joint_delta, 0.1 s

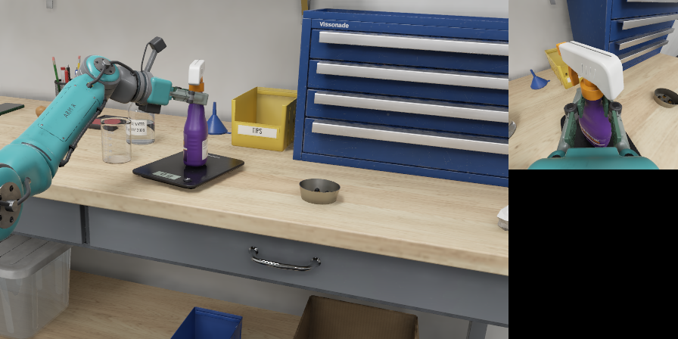R joints -52 46 65 -54 -53 51, 979 619 1032, 96 18 -22, 18 -98 0, 27. Camera 513 -489 1263, 46 83 -31, 88 -47 5

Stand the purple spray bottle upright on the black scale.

R500498496495505507491
